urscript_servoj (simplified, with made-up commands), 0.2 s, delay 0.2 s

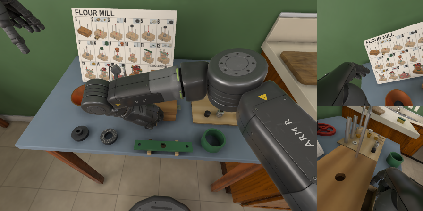R joints 98 -14 -104 79 -97 114 7, 431 65 834, 27 -1 -96, 0 -100 1, 50, tips 15 2 124, 15 92 125, 6 44 74, -10 41 64, -22 39 58. L joints 89 67 -40 105 -103 97 -130, 488 359 1101, 7 -25 -96, -97 -26 0, 96, tips 15 12 123, 21 -106 124, 4 -106 125, -13 -107 122, -28 -104 102. Torso joints 213. Base. Head 4 45. Camera 133 9 1292, 61 4 -79, 6 -100 -1
right: servoj([1.7161, -0.2455, -1.8206, 1.3870, -1.7016, 1.9979, 0.1266])
right: rq_move(121)
right: set_thumb([0.015, 0.002, 0.124])
right: set_index([0.015, 0.092, 0.125])
right: set_middle([0.006, 0.044, 0.074])
right: set_ring([-0.010, 0.041, 0.064])
right: set_little([-0.022, 0.039, 0.058])
left: servoj([1.5524, 1.1718, -0.7020, 1.8279, -1.7918, 1.6971, -2.2673])
left: rq_move(0)
left: set_thumb([0.015, 0.012, 0.123])
left: set_index([0.021, -0.106, 0.124])
left: set_middle([0.004, -0.106, 0.125])
left: set_ring([-0.013, -0.107, 0.122])
left: set_little([-0.028, -0.104, 0.102])
set_torso([0.213])
set_base([0.000, 0.000, 0.0000])
set_head([0.0636, 0.7858])

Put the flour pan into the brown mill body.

right: servoj([1.7136, -0.2482, -1.8152, 1.4744, -1.6621, 2.0137, 0.2248])
right: rq_move(122)
right: set_ring([-0.010, 0.041, 0.066])
right: set_little([-0.021, 0.040, 0.059])
left: servoj([1.5501, 1.1728, -0.7024, 1.8289, -1.7919, 1.6953, -2.2670])
set_base([0.000, 0.000, -0.0002])
